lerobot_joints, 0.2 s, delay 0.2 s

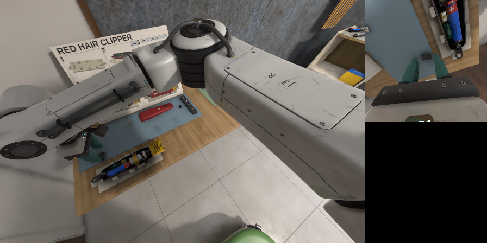R joints 2 90 -101 95 89 -79 15, 787 349 895, 0 0 -100, -98 21 0, 40. Torso joints 391. Base. Head -28 54. Camera 507 161 1302, 51 -27 -81, -47 -88 0
{"j1.pos": 2.4, "j2.pos": 89.9, "j3.pos": -101.3, "j4.pos": 95.4, "j5.pos": 88.8, "j6.pos": -78.7, "j7.pos": 15.0, "grip.pos": 43, "t1.pos": 390.9, "forward.pos": 0.0, "left.pos": 0.0, "turn_left.pos": 0.0, "pan.pos": -28.0, "tilt.pos": 54.4}

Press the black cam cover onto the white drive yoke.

{"j1.pos": 2.6, "j2.pos": 89.3, "j3.pos": -101.7, "j4.pos": 95.7, "j5.pos": 88.0, "j6.pos": -78.3, "j7.pos": 14.6, "grip.pos": 43, "t1.pos": 390.9, "forward.pos": 0.0, "left.pos": 0.0, "turn_left.pos": 0.0, "pan.pos": -28.0, "tilt.pos": 54.4}
